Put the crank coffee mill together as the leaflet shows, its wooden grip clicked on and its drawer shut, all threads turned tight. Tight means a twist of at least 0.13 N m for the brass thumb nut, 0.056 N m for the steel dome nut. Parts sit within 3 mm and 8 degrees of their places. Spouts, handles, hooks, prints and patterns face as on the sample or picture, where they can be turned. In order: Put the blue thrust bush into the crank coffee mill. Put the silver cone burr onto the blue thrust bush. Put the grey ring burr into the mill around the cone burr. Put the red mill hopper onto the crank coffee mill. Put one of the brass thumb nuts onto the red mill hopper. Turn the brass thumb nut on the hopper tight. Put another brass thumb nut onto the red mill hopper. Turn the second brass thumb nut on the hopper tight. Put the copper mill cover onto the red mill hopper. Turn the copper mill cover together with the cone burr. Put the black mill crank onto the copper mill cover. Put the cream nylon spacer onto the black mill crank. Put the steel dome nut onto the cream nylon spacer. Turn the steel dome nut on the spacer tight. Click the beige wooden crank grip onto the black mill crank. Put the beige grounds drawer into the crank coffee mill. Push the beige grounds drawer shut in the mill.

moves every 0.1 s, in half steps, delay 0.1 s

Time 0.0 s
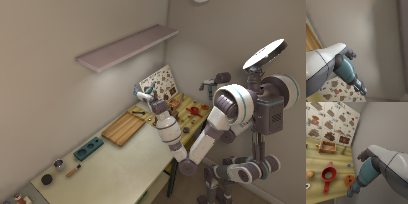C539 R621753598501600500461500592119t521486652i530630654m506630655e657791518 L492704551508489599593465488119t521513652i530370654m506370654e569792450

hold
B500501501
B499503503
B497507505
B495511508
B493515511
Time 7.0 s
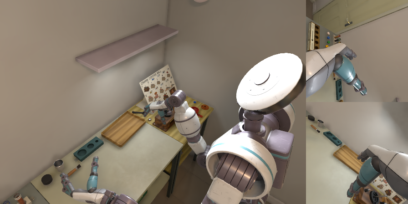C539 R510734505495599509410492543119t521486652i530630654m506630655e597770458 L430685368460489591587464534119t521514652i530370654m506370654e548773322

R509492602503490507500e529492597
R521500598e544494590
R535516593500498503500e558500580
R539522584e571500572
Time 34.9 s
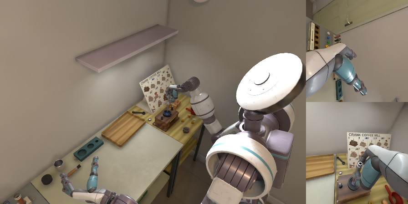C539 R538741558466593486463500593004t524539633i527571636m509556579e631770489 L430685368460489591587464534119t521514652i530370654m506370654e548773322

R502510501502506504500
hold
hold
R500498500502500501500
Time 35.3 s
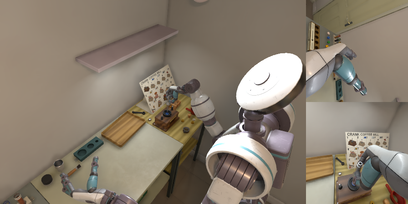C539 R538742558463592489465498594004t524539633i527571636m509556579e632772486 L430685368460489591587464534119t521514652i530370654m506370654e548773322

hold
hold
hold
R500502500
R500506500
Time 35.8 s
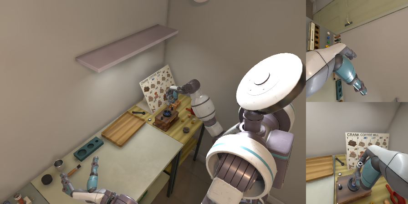C539 R538742558463592489465497594004t524539633i527571636m509556579e632772486 L430685368460489591587464534119t521514652i530370654m506370654e548773322

R500508500
R500508500
R500508500
R501508498
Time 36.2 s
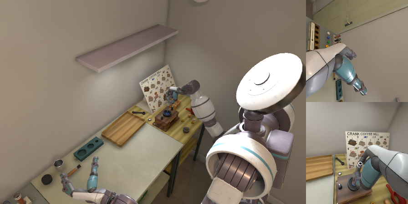C539 R538745558463592489465497594004t524539633i527571636m509556579e633773484 L430685368460489591587464534119t521514652i530370654m506370654e548773322

hold
R500500500
hold
hold
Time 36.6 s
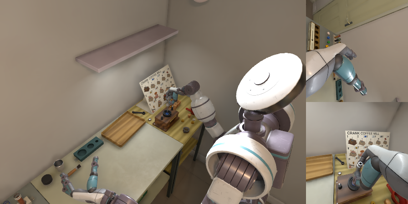C539 R538745558463592489465497594004t524539633i527571636m509556579e634773484 L430685368460489591587464534119t521514652i530370654m506370654e548773322

R501506498
R501518498
R501536498
R500548500
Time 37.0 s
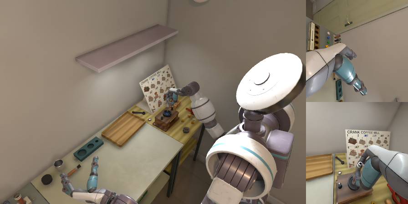C539 R538749558463592489465497594004t524539633i527571636m509556579e635774482 L430685368460489591587464534119t521514652i530370654m506370654e548773322

R500556500e541508487
R501558498e556504500
R503558500t502507498e551504497
R503554500
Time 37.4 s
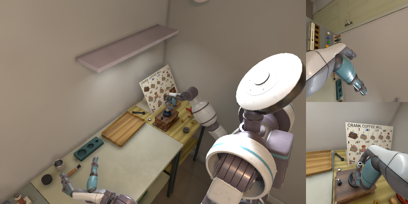C539 R538761558463592489465497594004t524539633i527571636m509556579e644775480 L430685368460489591587464534119t521514652i530370654m506370654e548773322

R502540501
R501526498
R501512498
hold
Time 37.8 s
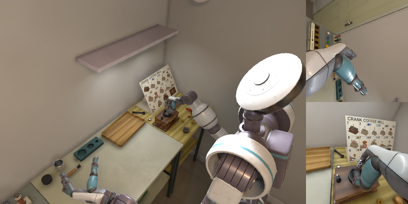C539 R538768558463592489465497594004t525539633i527571636m509556579e647776477 L430685368460489591587464534119t521514652i530370654m506370654e547773322

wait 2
R500500500t501505498i501494497
Rt500502499i500498499
Rt500499500i500501500
hold
Rt500499500i500501500
Rt500499500i500501500
Rt500497500i499503500
Rt500493500i499509499m500499504
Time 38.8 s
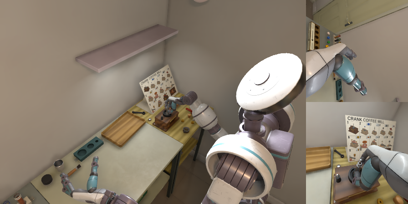C539 R538768558463592489465497594007t524537633i527573636m509556579e647776477 L430685368460489591587464534119t521514652i530370654m506370654e548773322

Rt500491501i499512499m500499508
Rt500495500i499509499m500498509
Rt500499500m500500509
Rt500502499m500500506
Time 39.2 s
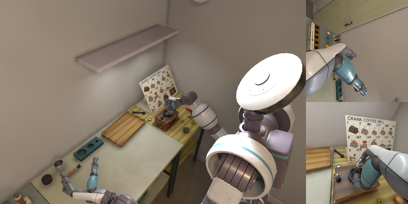C539 R538768558463592489465497594020t524529634i526585635m509554587e647776477 L430685368460489591587464534119t521514652i530370654m506370654e548773322

Rm500501504
R500494500
R500490500t500501500
hold
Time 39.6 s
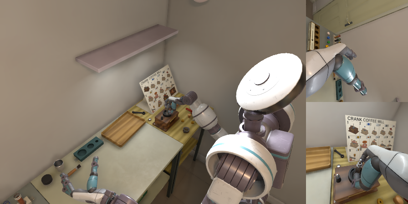C539 R538767558463592489465497594018t524531633i525585635m509554592e646776477 L430685368460489591587464534119t521514652i530370654m506370654e547773322

hold
Rm500500501
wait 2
Rt500497505i499505507
Rt500485516i497518517
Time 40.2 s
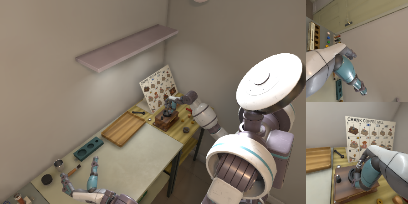C539 R538767558463592489465497594019t524531634i525586636m509555593e646776478 L430685368460489591587464534119t521514652i530370654m506370654e548773322

Rt501469520i496534518
Rt501461514i498534511
Rt499469504i500525501
Rt496483498
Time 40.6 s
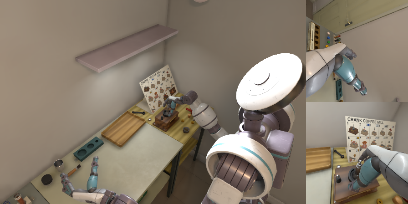C539 R538767558463592489465497594072t525497654i521623655m509555593e646776478 L430685368460489591587464534119t521514652i530370654m506370654e548773322

hold
hold
hold
hold
hold
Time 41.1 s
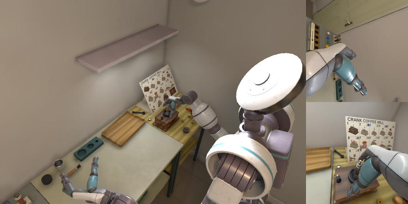C539 R538767558463592489465497594083t521486652i522625654m509555593e646776478 L430685368460489591587464534119t521514652i530370654m506370654e548773322

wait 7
R502490501t500507502i499498501
R503480500500498500500t500511501i499494500
R513474499500490500500t500513501i499491500
R525480496498480499500t500512500i500490500
R547488492498470499500t500511500i500490500
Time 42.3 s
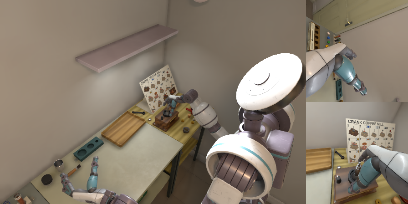C539 R540763558463592488461497592067t521498653i521617655m509555593e649775481 L430685368460489591587464534119t521514652i530370654m506370654e548773322

R569496485498464499500t500511500i500490500
R586506475498460499500t500512500i500489500
R590516466498458499500t500502500i500499500
R588528455498458499500t500505500i500496500m500500498
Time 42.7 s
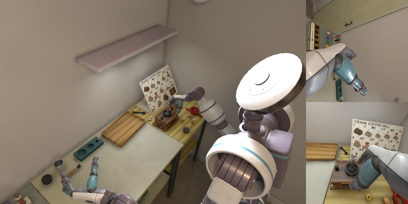C539 R554763553469593479439498579048t521512653i521604655m509555593e667772484 L430685368460489591587464534119t521514652i530370654m506370654e548773322

R583536449498458499500t500501500i500498500m499500500
R578550442498458499500t500504500i500496500e591486469
R569558441498460499500t500502500m500500501e577486464
R553562449497468498500t500507500i500494500m500500498
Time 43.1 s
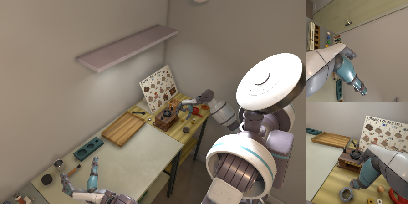C539 R571771542477593471419498558044t522514653i521602655m508555593e686769477 L430685368460489591587464534119t521514652i530370654m506370654e547773322

R537556462497474498500t500502500i500498500m501500500
R522548476498482499500t500504500i500496500m500500499
R510530485498490499500t500498500i500502500m500500501
R505514493498496499500
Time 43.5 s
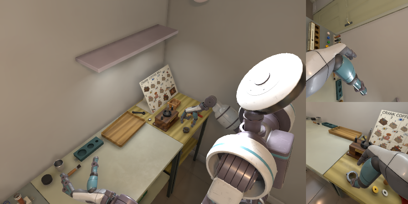C539 R578781535483593467410500544038t522518653i521598655m509555592e693767474 L430685368460489591587464534119t521514652i530370654m506370654e548773322

Ri500502500
hold
R500500500500500500500
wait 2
R498508496
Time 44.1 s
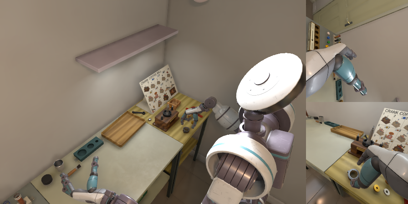C539 R578782534484593466410500543041t521516653i521600655m508555593e693767474 L430685368460489591587464534119t521514652i530370654m506370654e548773322

R495516494
R493532493
R491540491
R495536494
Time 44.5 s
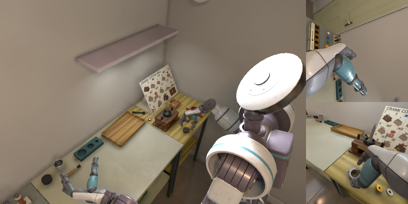C539 R577788533484593466410500543041t521516653i521600655m508555593e693768471 L430685368460489591587464534119t521514652i530370654m506370654e548773322

R498524496503498500500
R500512500
R500506500500500500500
hold
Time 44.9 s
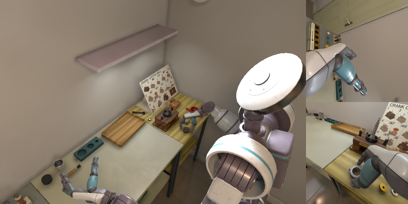C539 R577791533485593467409500542041t521516653i521600655m508555593e693768470 L430685368460489591587464534119t521514652i530370654m506370654e548773322

hold
Rt500502500i500498500
Rt500505500i500495500
hold
Rt500505500i500495500
Rt500504500i500495500
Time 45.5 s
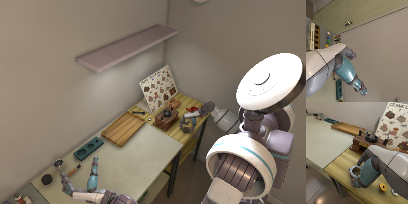C539 R577791533485593467410500543035t521520653i521596655m508555593e693768470 L430685368460489591587464534119t521514652i530370654m506370654e548773322

Ri501495500
Rt500503500i501494500
Rt500499500i501494500
Ri500498500
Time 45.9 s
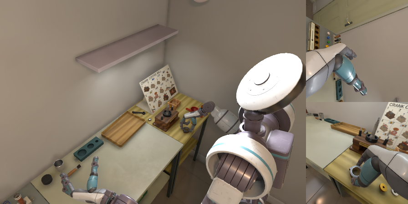C539 R577791533485593467409500543030t521522653i522591655m508555593e693768470 L430685368460489591587464534119t521514652i530370654m506370654e548773322

Rt500504499i500496499
Rt501510499i501493499m500500496
Rt501514498i501489498
hold
Ri501488498m500500496
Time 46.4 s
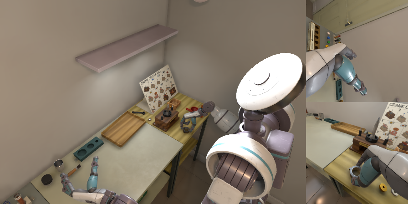C539 R577792533485593467409500543028t521523653i522589655m509555589e693768470 L430685368460489591587464534119t521514652i530370654m506370654e548773322

Rm500500496
Rm500500496
Rt501513498m500500496
R500498500
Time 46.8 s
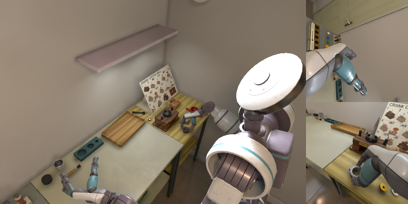C539 R577792533485593467409500543028t521523653i522589655m509555585e693768470 L430685368460489591587464534119t521514652i530370654m506370654e548773322

R500490500m500500496e494504498
R500480500500502500500
R498468503500510500500m500501497
R495456504500518500500
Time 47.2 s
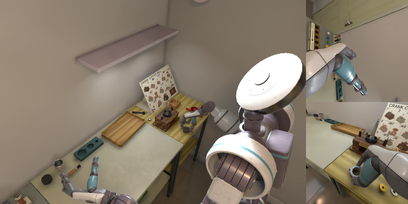C539 R577789533484593467410500544028t521524653i522589655m509555580e692769470 L430685368460489591587464534119t521514652i530370654m506370654e547773322

R489444505500526500500
R484438508500532500500
R478436514500536500500
R473436518500538500500e447520495
